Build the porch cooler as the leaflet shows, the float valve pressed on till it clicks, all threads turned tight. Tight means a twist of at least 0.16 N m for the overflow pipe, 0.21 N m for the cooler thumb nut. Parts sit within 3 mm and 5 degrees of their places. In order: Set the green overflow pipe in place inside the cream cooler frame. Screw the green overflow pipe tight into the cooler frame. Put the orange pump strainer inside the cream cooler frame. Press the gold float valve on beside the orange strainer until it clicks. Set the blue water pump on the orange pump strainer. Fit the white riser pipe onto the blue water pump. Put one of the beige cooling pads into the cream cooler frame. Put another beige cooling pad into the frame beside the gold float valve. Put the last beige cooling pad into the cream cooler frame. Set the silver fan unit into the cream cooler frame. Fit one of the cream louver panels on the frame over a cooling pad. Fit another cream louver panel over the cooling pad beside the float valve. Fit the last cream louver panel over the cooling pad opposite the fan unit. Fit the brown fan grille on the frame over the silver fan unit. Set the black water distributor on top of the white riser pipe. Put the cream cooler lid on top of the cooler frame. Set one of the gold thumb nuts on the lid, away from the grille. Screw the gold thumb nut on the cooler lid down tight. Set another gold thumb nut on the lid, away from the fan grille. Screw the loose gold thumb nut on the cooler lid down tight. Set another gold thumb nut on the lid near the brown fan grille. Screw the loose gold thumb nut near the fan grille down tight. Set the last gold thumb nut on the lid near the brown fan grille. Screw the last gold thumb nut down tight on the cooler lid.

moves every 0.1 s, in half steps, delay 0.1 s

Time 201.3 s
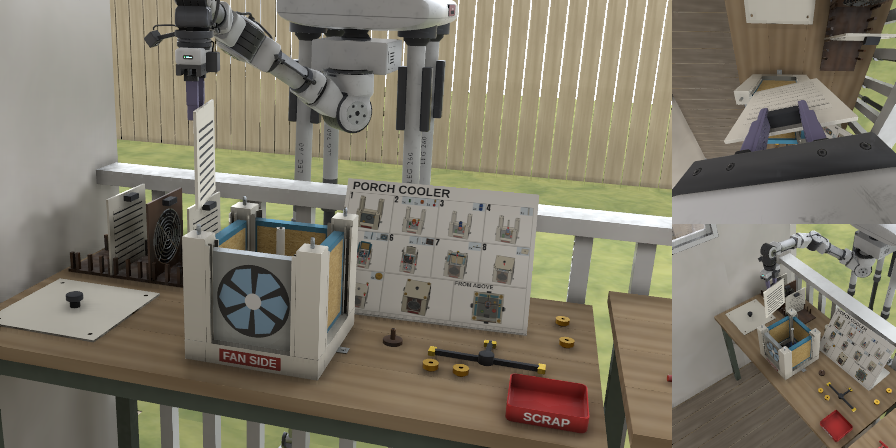C517 R438562610501600500508500600039e447529698

R526506470500530500500
R517520481500518500500
R508524493500508500500
R503520499
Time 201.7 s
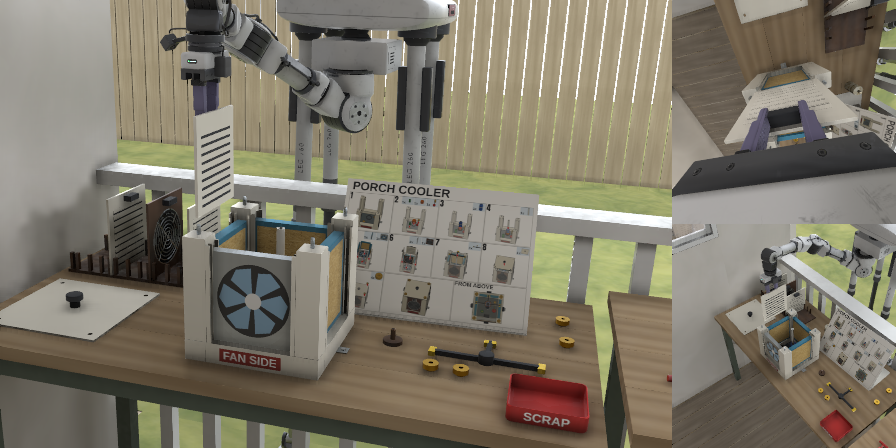C517 R443564605500600501527499596039e451530692

R500512500
R500506500
R500502500
hold
